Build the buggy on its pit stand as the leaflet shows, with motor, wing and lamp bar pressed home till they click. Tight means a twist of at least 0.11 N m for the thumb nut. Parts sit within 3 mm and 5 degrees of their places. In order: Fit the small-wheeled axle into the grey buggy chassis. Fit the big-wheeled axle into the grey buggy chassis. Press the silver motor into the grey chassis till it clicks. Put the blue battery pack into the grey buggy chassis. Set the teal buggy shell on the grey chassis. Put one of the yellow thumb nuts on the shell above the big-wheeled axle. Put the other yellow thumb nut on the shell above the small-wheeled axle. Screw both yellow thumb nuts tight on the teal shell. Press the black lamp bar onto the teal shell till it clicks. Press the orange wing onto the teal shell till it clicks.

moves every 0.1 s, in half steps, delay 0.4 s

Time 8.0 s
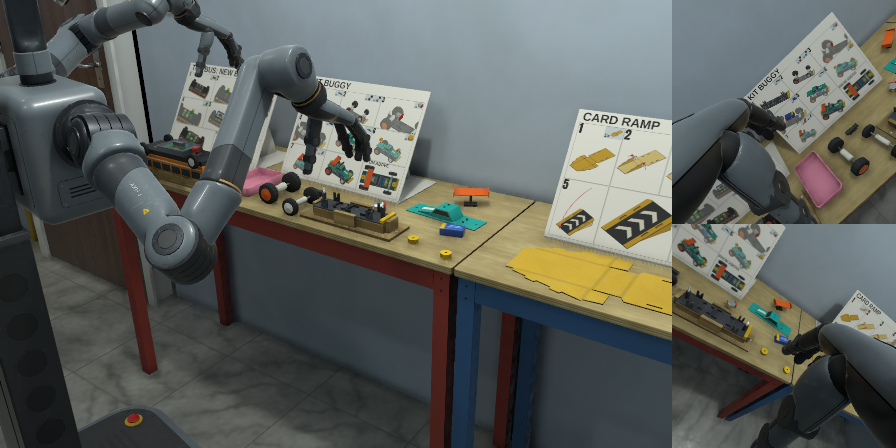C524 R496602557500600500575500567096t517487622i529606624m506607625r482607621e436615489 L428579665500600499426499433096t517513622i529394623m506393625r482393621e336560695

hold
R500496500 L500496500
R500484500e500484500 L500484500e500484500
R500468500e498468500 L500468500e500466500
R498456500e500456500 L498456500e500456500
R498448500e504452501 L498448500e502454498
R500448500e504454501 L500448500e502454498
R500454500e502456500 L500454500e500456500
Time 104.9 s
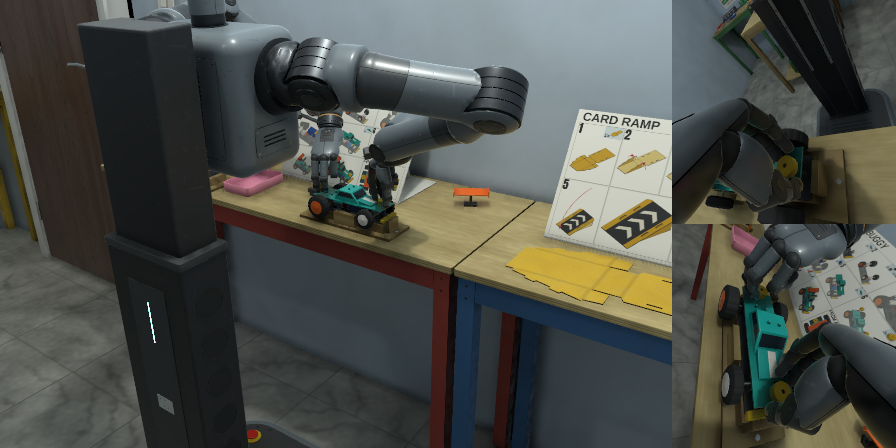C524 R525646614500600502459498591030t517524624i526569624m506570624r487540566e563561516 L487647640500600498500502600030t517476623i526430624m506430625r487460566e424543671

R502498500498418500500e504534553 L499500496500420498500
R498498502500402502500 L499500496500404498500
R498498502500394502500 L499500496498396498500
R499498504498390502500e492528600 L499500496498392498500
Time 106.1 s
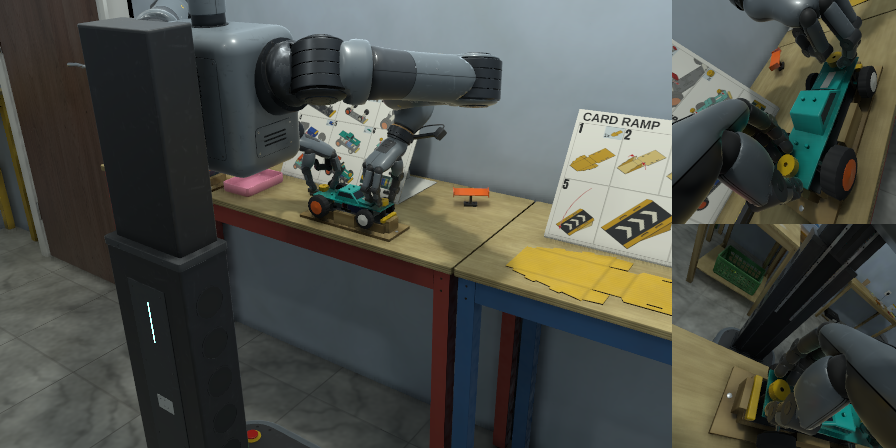C524 R525646615498600499435498424030t517524624i526569624m506570624r487540566e560566561 L488647639503600500410502456029t517476623i526430624m506430625r487460566e408549674

R498500500498464500500 L503500496502466500500e530524492
hold
R500500500500500498500 L502500498500500500500
R500500500
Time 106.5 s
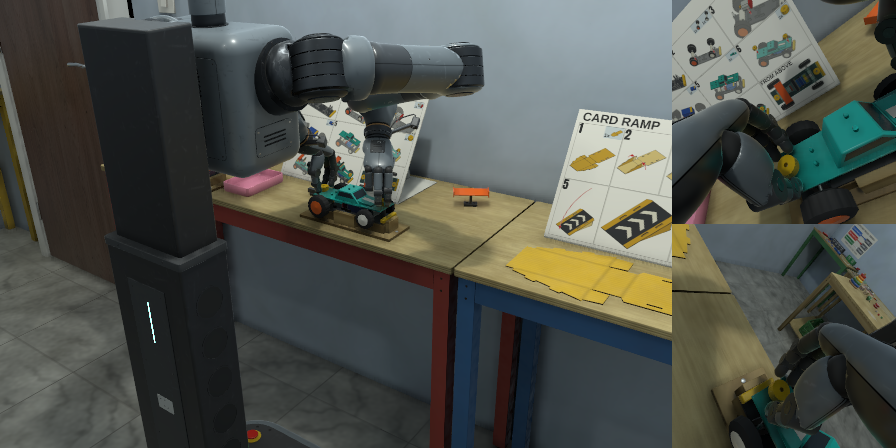C524 R525646615500600498501498400030t517524624i526569624m506570624r487540566e556565569 L488647639502600502461502408029t517476623i526430624m506430625r487460566e421560672

Rt500504500i500498500m500497500 Lt500498501i500502501m500504500
R500500498500502500500t500505500i500496500m500495500 L500500500500502500500t500496501i500504501m500506500
Rt500505500 L500500502500504500500t500496500i500505500m500506500
R498500500500504500500t500504500i500496500m500495500 L500500500500504500500t500495500i499507500m500500499
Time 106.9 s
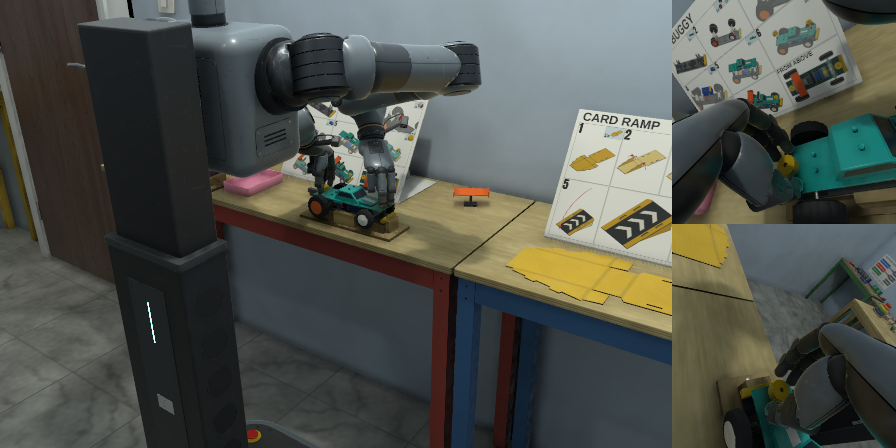C524 R525646615501600497511497401030t517524624i526569624m506570624r487540566e555564570 L488647639501600503470503405029t517476623i526430624m506430625r487460566e423561672

R498500500t500499500i500496500m500496500 L500500500500504500500t500498499i500502499m500501499
R500500498500504500500t500500499i500498500m500499500 L500500498500504500500t500494499i500503499m500504499
R500500498500510500500t500508498i500498499m500498499r500500499 L500500498500510500500t501489497i500505498m500507498r500500497
R500500500500530500500t501516495i500495498m500495497r500500497 L500500500500530500500
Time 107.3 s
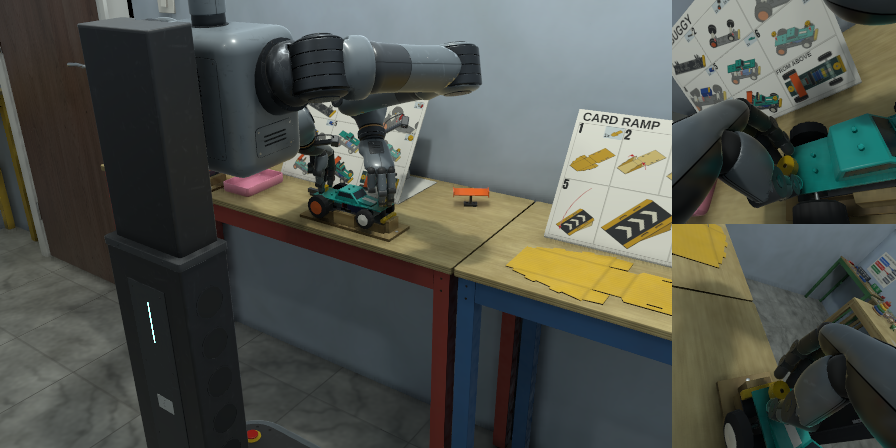C524 R525646615500600497510497401021t517528624i525566624m506565624r487540566e555565570 L488647639501600503468503405021t517473624i525435625m506435625r487460566e422561672

R500500500500556500500t502520494i499493497m500492496e509500483 L500500500500554500500t501489496i500505498m500507497r500500497e462462510
R502500498500582500500t502517495r500500497 L498500500500582502500t500490497r500500497
R502498498500600500500t503516495i499492498r500500497 L496500499500602502500t500488496i500506498m500508497e424442504
R500498498500608500500m500492497r500500497 L496498499500608500500t501486496r500500497
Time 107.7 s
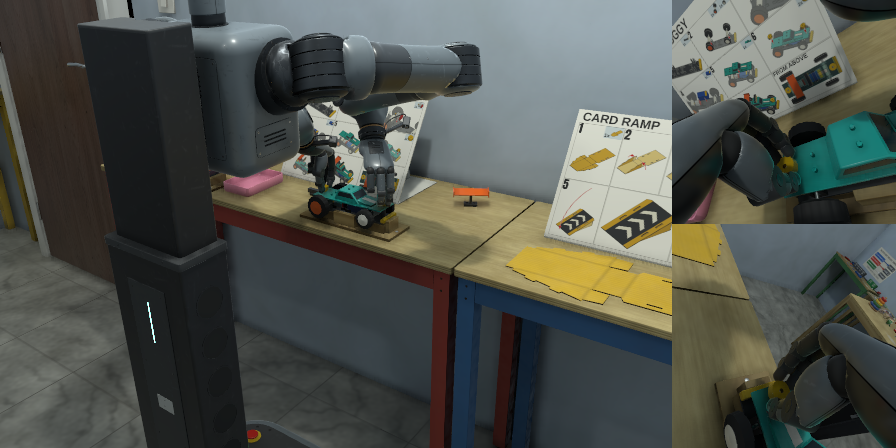C524 R525646615500600497502497400017t517530623i525563624m506563624r487540566e556565569 L488647639501600503461503408016t517469623i525438624m506436625r487460564e420559673

R500500500500610500500r500500497e526494427 L496498501500610500500t501484495i499507498m500509497e438448494
R500500498500610500500r500500497 L496498501500610500500r500499497
R500498498500610500500e522480410 L498498502500610502500m500509497
R500498498500610500500 L498498502500610502500r500499498
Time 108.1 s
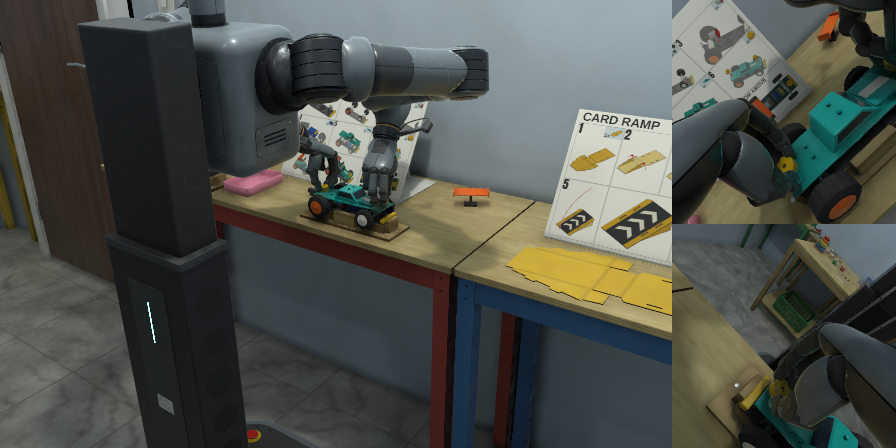C524 R525646615499600498441498419015t516532623i525563624m506563624r487540562e560566559 L488647639502600501413503450015t518469623i525438624m506436624r487460561e406548674

R498500498502608500500r500501499 L499498504500608502500
R498500498502600500500e503466415 L499498504500602502500
R498500498502594500500 L499498504500594502500m500509496r500499499
R498500498502580500500r500501499 L501498504500580502500
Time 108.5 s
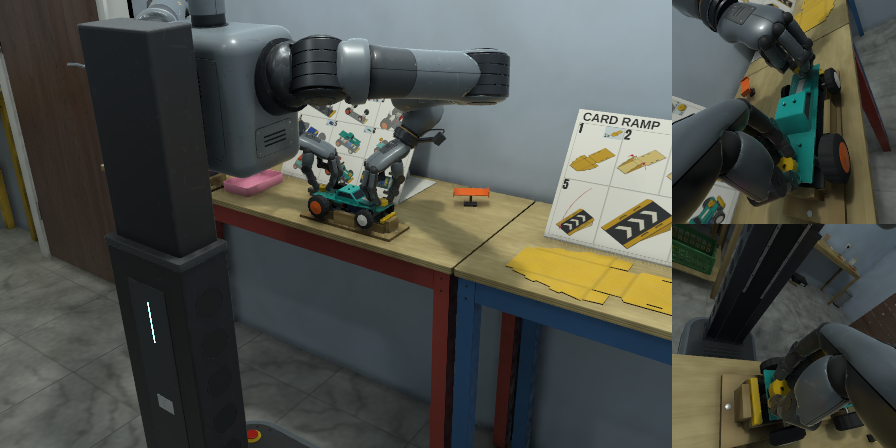C524 R525646615499600499401499490015t517532623i525563624m506562624r487540558e565562540 L487647639503600500405503531014t518469623i525439624m506437624r487459558e402541673

R498500498502564500500 L504498503500566502500
R498500498502556500500 L504498503500556502500
R496498499502554500500e491530454 L502500502500554502500e529504496
R496498499500558500500 L502498500502558500500e550506490
